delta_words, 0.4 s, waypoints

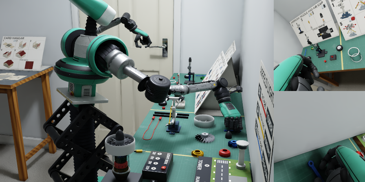R 422 617 1367, -1 100 -1, 35 -1 -94, 10, tips 17 29 106, 17 65 108, 6 43 74, -10 40 66, -22 39 60. L 33 349 2082, 1 100 0, -97 1 -24, 10, tips 17 -29 106, 18 -65 108, 6 -43 74, -10 -40 66, -22 -39 60. Base. Camera 617, -1 29 96, 100 2 0

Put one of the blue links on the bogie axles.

R down 5 tipaway 0 close 1t500500500i500500499m500500501r500500500l501500500 L right 0 open 1t500500500i500500500m500500500r500500500l500500500 B500500500
